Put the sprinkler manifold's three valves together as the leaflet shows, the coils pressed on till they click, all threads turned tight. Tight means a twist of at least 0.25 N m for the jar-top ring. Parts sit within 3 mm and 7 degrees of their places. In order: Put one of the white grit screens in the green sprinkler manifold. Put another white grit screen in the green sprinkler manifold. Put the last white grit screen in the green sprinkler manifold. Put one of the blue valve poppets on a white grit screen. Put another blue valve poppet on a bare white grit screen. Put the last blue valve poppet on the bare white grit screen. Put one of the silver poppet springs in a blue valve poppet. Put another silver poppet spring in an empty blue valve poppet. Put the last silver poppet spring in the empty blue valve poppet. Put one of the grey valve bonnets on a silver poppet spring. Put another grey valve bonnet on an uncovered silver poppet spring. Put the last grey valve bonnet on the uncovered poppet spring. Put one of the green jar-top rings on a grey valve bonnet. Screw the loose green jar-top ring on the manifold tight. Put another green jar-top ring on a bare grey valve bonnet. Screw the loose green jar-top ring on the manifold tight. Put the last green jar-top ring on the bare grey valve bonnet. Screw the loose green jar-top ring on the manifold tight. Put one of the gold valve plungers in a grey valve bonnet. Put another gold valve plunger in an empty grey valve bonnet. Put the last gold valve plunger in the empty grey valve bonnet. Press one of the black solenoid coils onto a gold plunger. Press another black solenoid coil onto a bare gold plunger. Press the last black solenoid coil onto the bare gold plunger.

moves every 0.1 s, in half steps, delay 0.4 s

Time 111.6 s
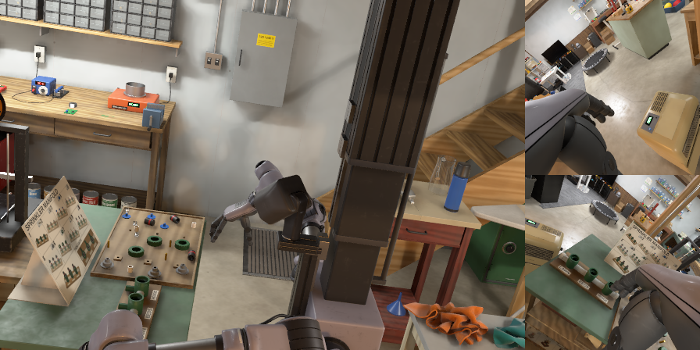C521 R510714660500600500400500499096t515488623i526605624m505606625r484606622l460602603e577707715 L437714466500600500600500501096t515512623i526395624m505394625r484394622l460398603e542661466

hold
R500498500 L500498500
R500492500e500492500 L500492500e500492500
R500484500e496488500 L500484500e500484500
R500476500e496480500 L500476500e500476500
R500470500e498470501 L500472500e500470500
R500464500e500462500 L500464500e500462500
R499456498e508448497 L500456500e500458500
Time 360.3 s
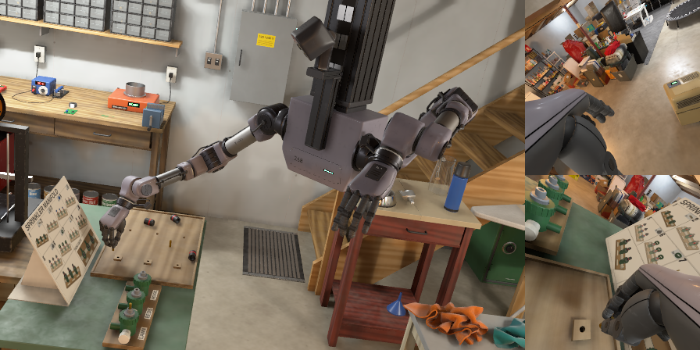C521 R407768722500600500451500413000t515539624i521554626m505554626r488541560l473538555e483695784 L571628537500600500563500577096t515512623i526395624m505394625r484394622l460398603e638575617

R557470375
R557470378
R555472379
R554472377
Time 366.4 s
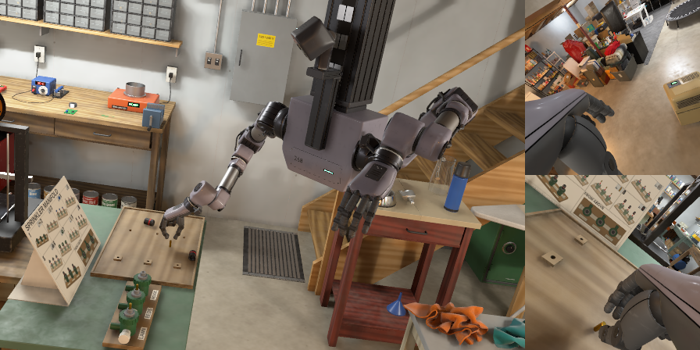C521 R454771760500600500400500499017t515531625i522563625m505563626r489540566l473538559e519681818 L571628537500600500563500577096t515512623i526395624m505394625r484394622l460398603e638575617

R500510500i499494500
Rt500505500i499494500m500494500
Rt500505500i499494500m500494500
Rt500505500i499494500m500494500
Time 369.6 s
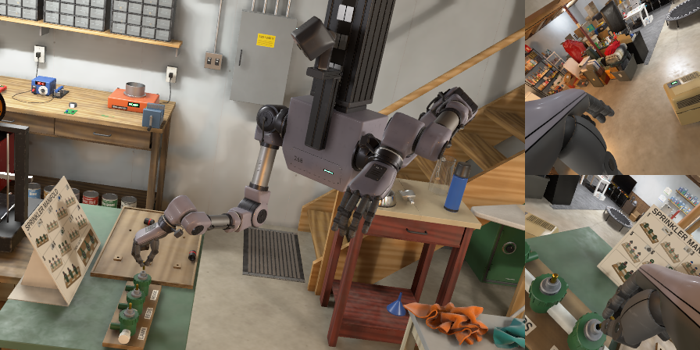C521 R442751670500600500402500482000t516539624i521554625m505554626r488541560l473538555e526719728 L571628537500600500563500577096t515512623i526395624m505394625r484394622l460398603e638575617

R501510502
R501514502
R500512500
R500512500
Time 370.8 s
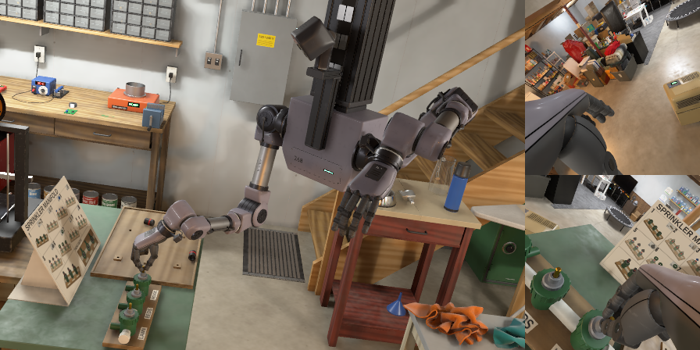C521 R442756671500600500402500482001t515538624i521554625m505554626r488541560l473538555e526720729 L571628537500600500563500577096t515512623i526395624m505394625r484394622l460398603e638575617

Rt500494500i501506500m500506500r500499503l500499502
Rt500496500r500499504l500499503
Rr500499504l500499504
R503492508t500498500i500502500m500502500r500500503
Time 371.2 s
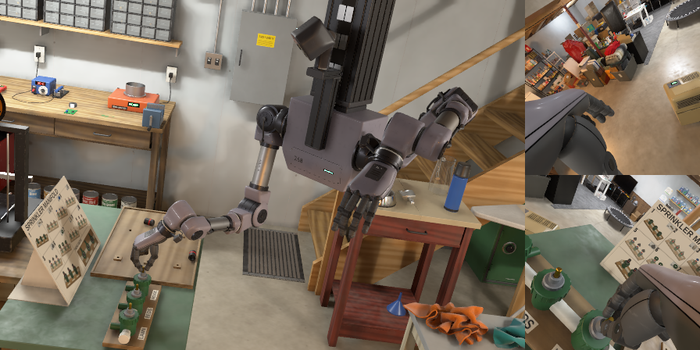C521 R442756671500600500402500482004t515537624i521556625m505556626r488541560l473538555e526720729 L571628537500600500563500577096t515512623i526395624m505394625r484394622l460398603e638575617

R509474521497502499500t500495500i500505500m500505499
R518472543493504500500t500492500i501508500m500508499
R535494575487506499500t500490500i501510500m500510500
R546520601483506496500t500491500i501508500m500508500
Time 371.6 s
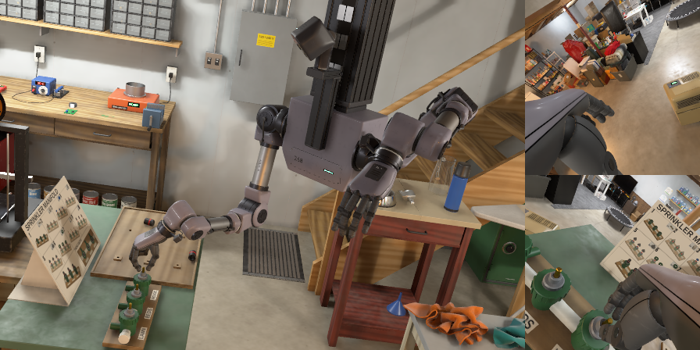C521 R442756671500600500402500482014t515532624i522562625m505562626r489540564l473537558e526720729 L571628537500600500563500577096t515512623i526395624m505394625r484394622l460398603e638575617

R550532613483506496500
R548532612483508496500m500502500
R550532610483508496500
R551534615482508498500
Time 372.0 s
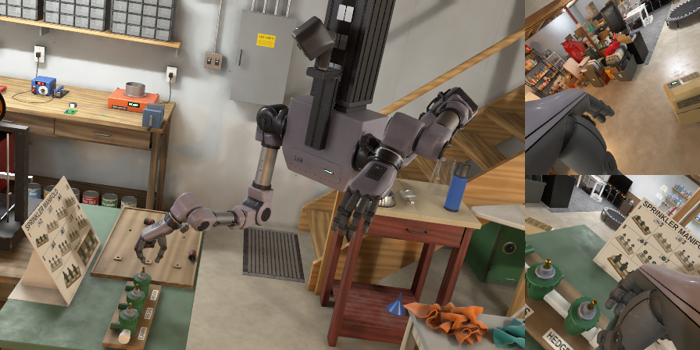C521 R447753682500600494401499485033t515523624i523571625m505571625r489540566l473537559e530721738 L571627537500600500563500577096t515512623i526395624m505394625r484394622l460398603e638575617

R550534613482508498500
R550532610482508498500
R550532610482508498500
R549532609483508499500
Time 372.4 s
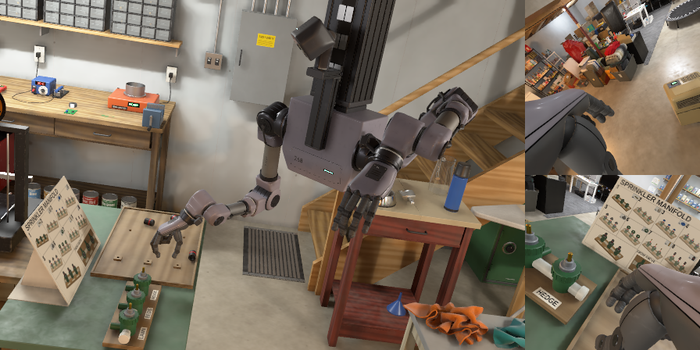C521 R458759704502598481400500490040t515519624i523574625m505574625r489540566l473537559e539718769 L571628537500600500563500577096t515512623i526395624m505394625r484394622l460398603e638575617

R547530605486508500500
R544526593488504500500
R534518571493502500500
R520510542
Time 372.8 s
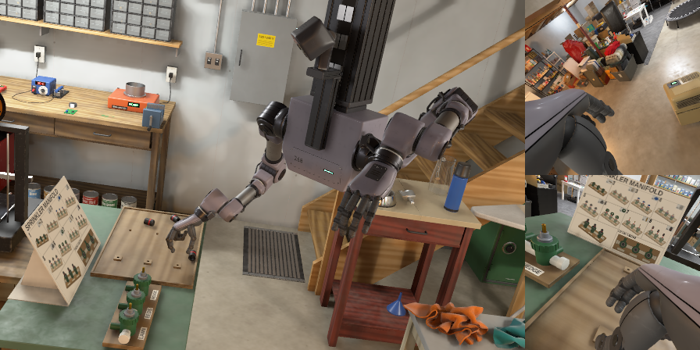C521 R467765724502595470400500495040t515519624i523574625m505574625r489540566l473537559e543702800 L571628537500600500563500577096t515512623i526395624m505394625r484394622l460398603e638575617

R509506521
R502502506499500498500
hold
hold
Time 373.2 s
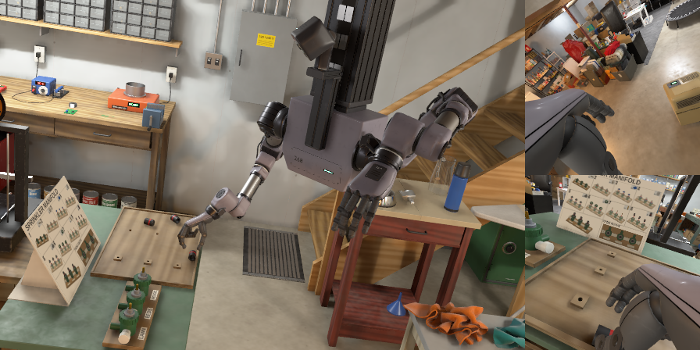C521 R476770744500593463400500498040t515519624i523574625m505574625r489540566l473537559e542684817 L571628537500600500563500577096t515512623i526395624m505394625r484394622l460398603e638575617

R501512497
R501526497
R502532499
R501530502t500502500i500498500m500498500
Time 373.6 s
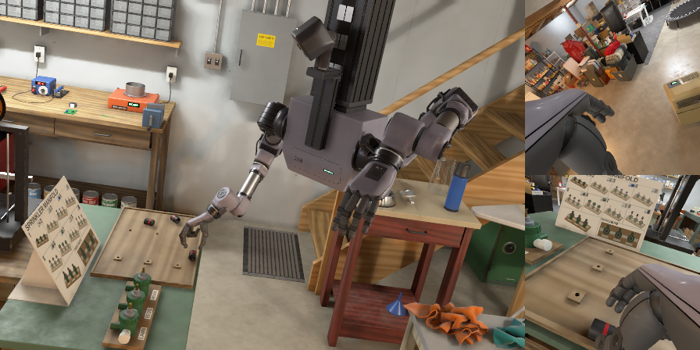C521 R477771745501593462400500498040t515519624i523574625m505574625r489540566l473537559e540682819 L571628537500600500563500577096t515512623i526395624m505394625r484394622l460398603e638575617

R500522500t500505500i499495500m500495500
R502514499t500509500i499492500m500492500
Rt500511500i499490500m500490500
Rt500510500i499489500m500489500
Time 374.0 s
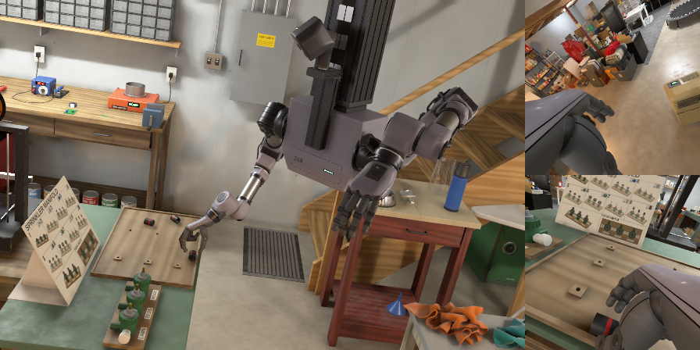C521 R477775745501593462400500498040t515519624i523574625m505574625r489540566l473537559e542685816 L571628537500600500563500577096t515512623i526395624m505394625r484394622l460398603e638575617

Rt499500500i499494500m500499500
Rt500503499i500499499m500499499
Rt501510497i500498498m500497498r500500498l500501499
Rt502516496i500496498m500494497r500500497l500500497
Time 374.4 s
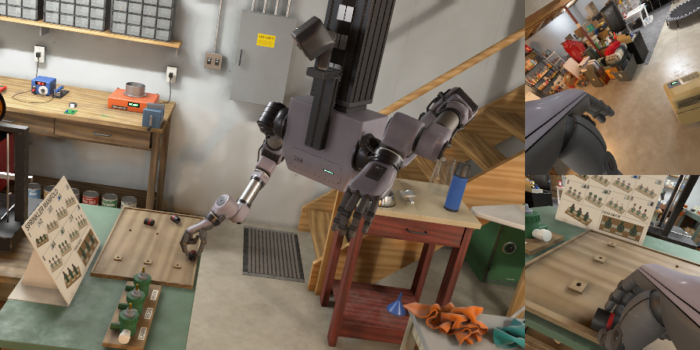C521 R477778745501593462400500498022t515528624i522565626m505566626r489540566l473537559e543687815 L571628537500600500563500577096t515512623i526395624m505394625r484394622l460398603e638575617

Ri500494498m500493497
Ri499492498m500492497r500500497l500500498
R498498497r500500497l500500498
R494482483505492504500l500500498
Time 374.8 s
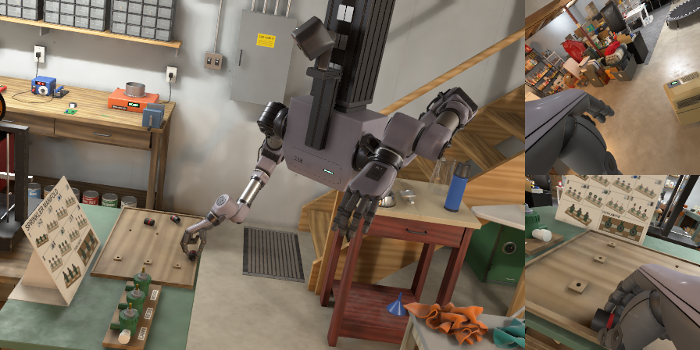C521 R477778745501593462400500498021t515528624i522564625m505565626r489540565l473538559e543687815 L571628537500600500563500577096t515512623i526395624m505394625r484394622l460398603e638575617

R489466462513482508500t501514496r500500497l500500498
R484464434521470515500
R479472413528460518500r500501497l500501498
R476476397532452520500
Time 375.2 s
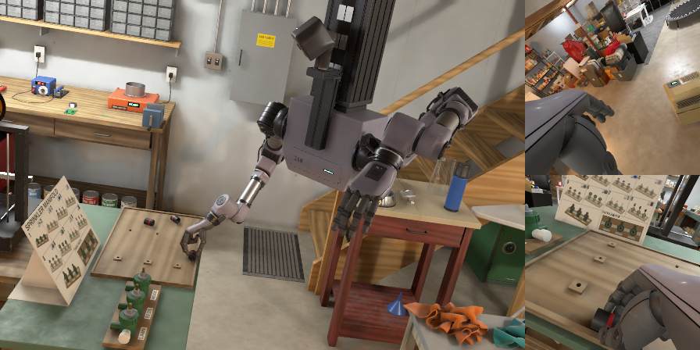C521 R477778745501593463400500498020t515529624i522563625m505565625r489540561l473538555e543687815 L571628537500600500563500577096t515512623i526395624m505394625r484394622l460398603e638575617

R473474389534446523500
R473472381537442524500r500501499l500501498
R473472381538442525500
R473472381538442525500
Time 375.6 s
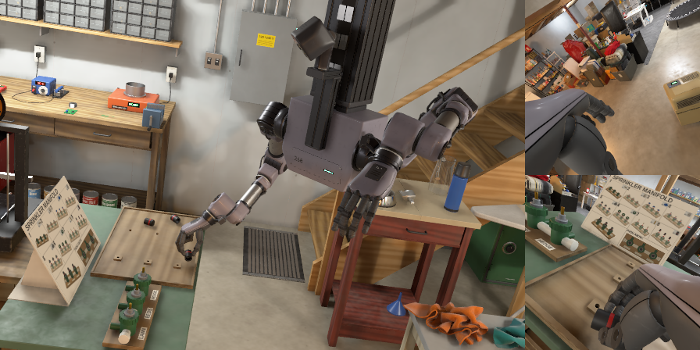C521 R473771731498597477403492475020t515529624i522563625m505565625r488541558l473538553e547695807 L571628537500600500563500577096t515512623i526395624m505394625r484394622l460398603e638575617

R474474383537442524500
R474474386535442525500
R474474386534442526500
R476476389525444531500
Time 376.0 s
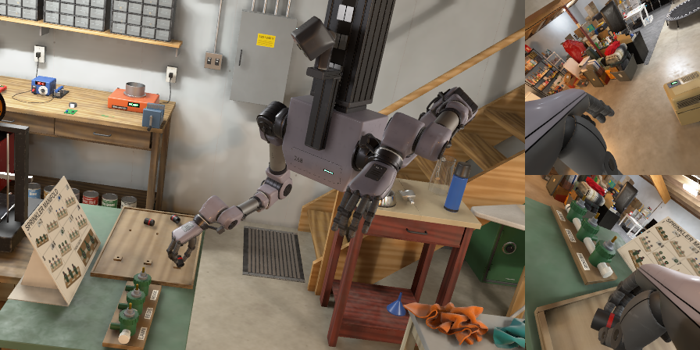C521 R467766708486599500423489437020t515529624i522563625m505565625r488542556l472539551e550711783 L571628537500600500563500577096t515512623i526395624m505394625r484394622l460398603e638575617

R476476389511444538500
R478478395497444543500
R475478395492442543500
R474478398492444543500
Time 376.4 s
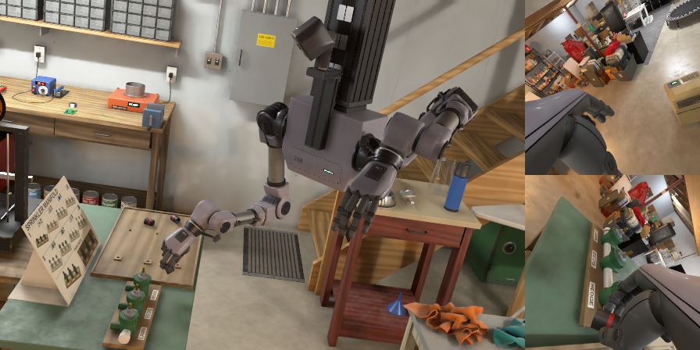C521 R461761684465593514456497410020t515529624i522563625m505565625r488542556l472539551e549720754 L571628537500600500563500577096t515512623i526395624m505394625r484394622l460398603e638575617

R470478395491442544500
R470478395491442544500
R470478398492444543500
R471480400494444542500
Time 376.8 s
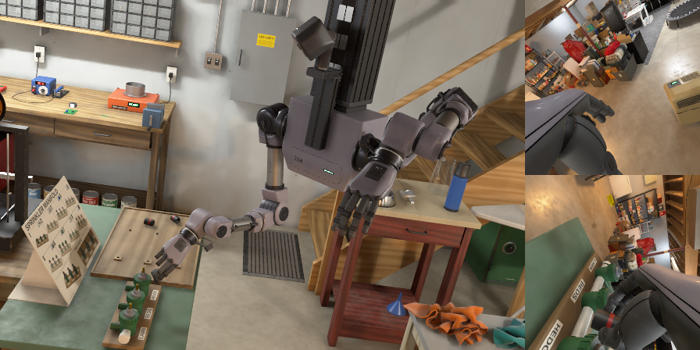C521 R455755661438578494497490401020t515529624i522563625m505565625r488542556l472539551e547720740 L571628537500600500563500577096t515512623i526395624m505394625r484394622l460398603e638575617

R469482404494444542500
R471488419493454533500
R478500436494470520500
R487506461497484509500
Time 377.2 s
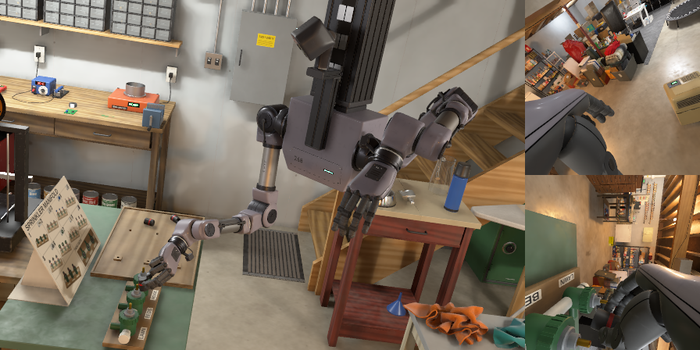C521 R449750638426555462539491409020t515529624i522563625m505565625r488542556l472539551e535720732 L571628537500600500563500577096t515512623i526395624m505394625r484394622l460398603e638575617

R494506487
R498504501
hold
hold
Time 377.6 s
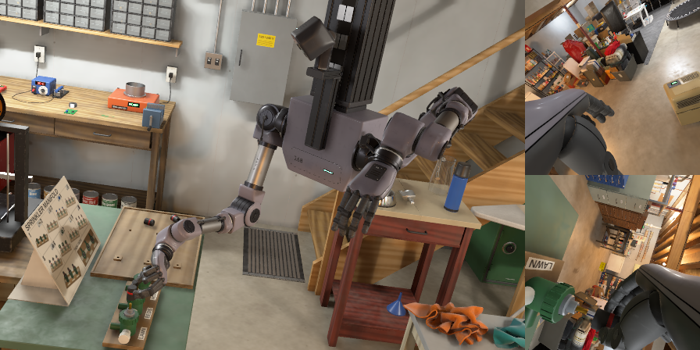C521 R444747620429538440564499423020t515529624i522563625m505565625r488542556l472539551e520718724 L571628537500600500563500577096t515512623i526395624m505394625r484394622l460398603e638575617

R501506502503500498500
R503516501507500496500
R503526501507500496500
R502530499
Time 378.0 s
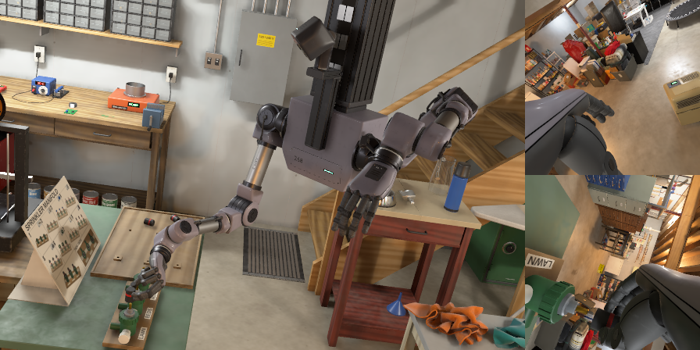C521 R444748620430537439565499424020t515529624i522563625m505565625r488542556l472539551e517717723 L571628537500600500563500577096t515512623i526395624m505394625r484394622l460398603e638575617

R501534502
R500534500
R501526502
R500512500
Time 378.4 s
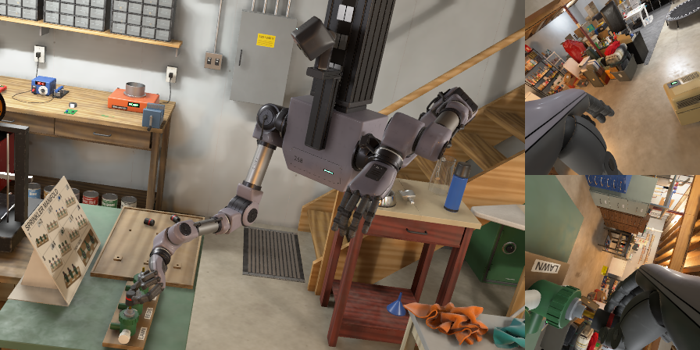C521 R444752620431541441565500424020t515529624i522563625m505565625r488542556l472539551e517717723 L571628537500600500563500577096t515512623i526395624m505394625r484394622l460398603e638575617

hold
hold
hold
R500502500t503523492i499489497m500488496r500501500l500501501
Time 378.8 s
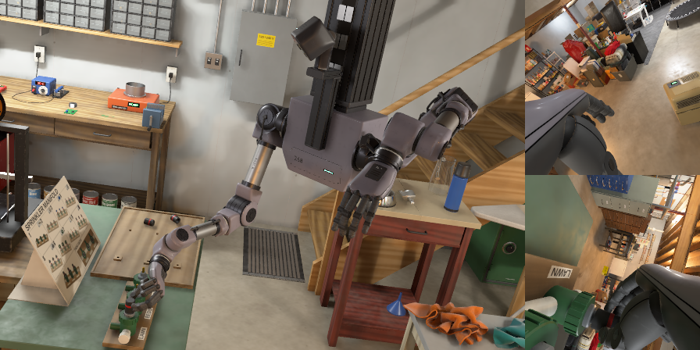C521 R444757620431541441565500424020t515529624i522563625m505565625r488542556l472539551e516716722 L571628537500600500563500577096t515512623i526395624m505394625r484394622l460398603e638575617

R500504500t504533486i499484495m500483493
R500510500t504534485i499484494m500483492l500501500
R500514500t505534485i499483494m500482492
R500520500
R498526501
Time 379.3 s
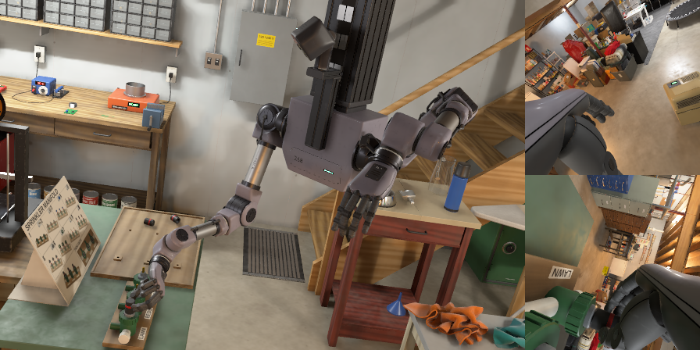C521 R444758620431541441565500424019t515529624i522563625m505565625r488542556l472539551e516716722 L571628537500600500563500577096t515512623i526395624m505394625r484394622l460398603e638575617

Rt506534485i499482493
R498522501
hold
hold
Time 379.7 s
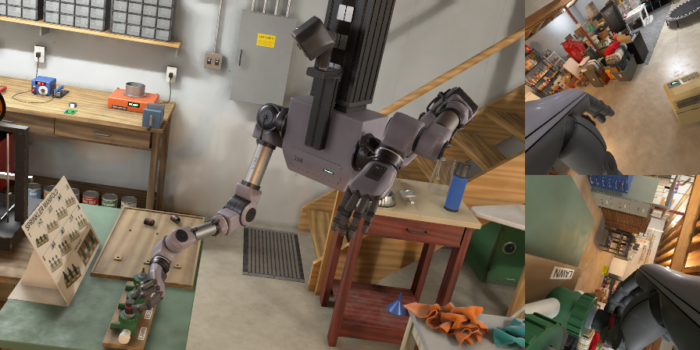C521 R444759620431541440565500424018t513530624i522562625m505564625r488543556l472540551e516716722 L571628537500600500563500577096t515512623i526395624m505394625r484394622l460398603e638575617

R498510501t505527490i499487495m500486494
R498500501t502509498i500495499m500495499
R498496501t500499500i500501500m500499500
R497494499m500501500
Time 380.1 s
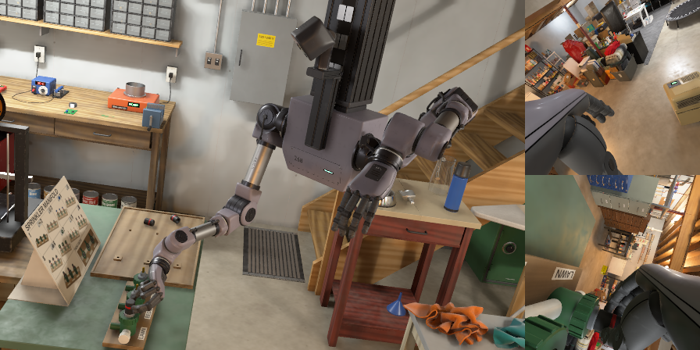C521 R444759620431540440565499424018t512530624i522562625m505564625r488543556l472540551e516716722 L571628537500600500563500577096t515512623i526395624m505394625r484394622l460398603e638575617

Rt499500500
Rt499500500i500501500m500501499
Rt499498500i500502500m500502500
Rt501494499i501507499m500506499r500499503l500499502
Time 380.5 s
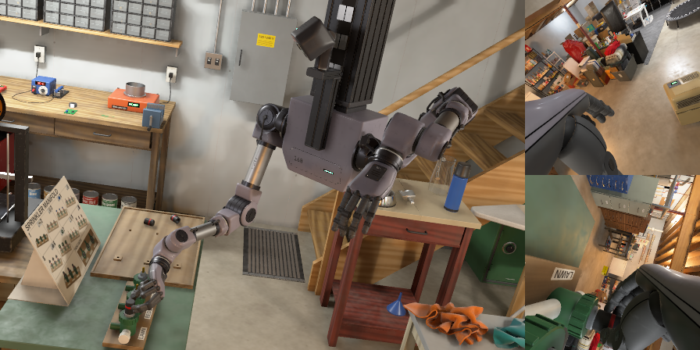C521 R444759620431541441565500424021t513528624i522563625m505565626r488543556l472540551e516717722 L571628537500600500563500577096t515512623i526395624m505394625r484394622l460398603e638575617

R500498500t502490500i501511500m500509500r500498506l500499504
Rt502492500r500497507l500499504
Rt502496500i500505500m500504500r500499505l500499505
Rt501499500i500501500r500499504
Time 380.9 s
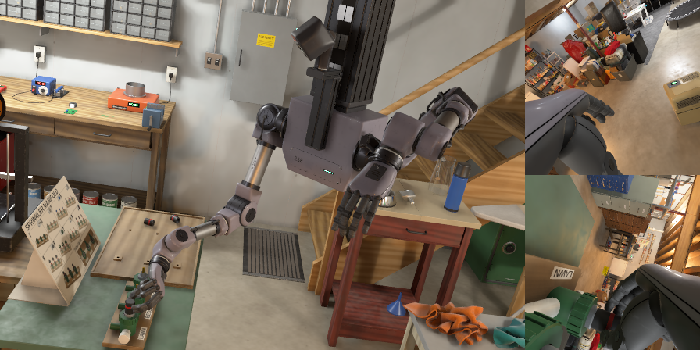C521 R444758620431541441565500424024t512527624i522565625m505567626r488543556l472540551e516716722 L571628537500600500563500577096t515512623i526395624m505394625r484394622l460398603e638575617

R502498503l500499503
R512478518l500499502
R521456539502502499500t500501500i500499500m500499500
R513450575505510492500t501503500m500498500
